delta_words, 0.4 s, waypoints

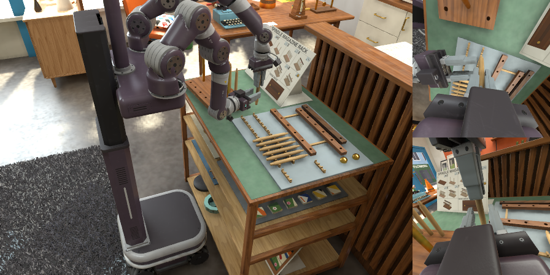R 212 754 1276, 76 1 65, 65 0 -76, 34. L 228 711 1292, 0 100 1, 89 0 46, 14. Base. Camera 908, 0 62 79, 100 1 0

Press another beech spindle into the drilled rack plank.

R right 12 up 11 near 62 tipnear 20 cw 6 tipleft 15 open 3 L left 44 up 8 away 100 tipaway 0 close 13 B500500500
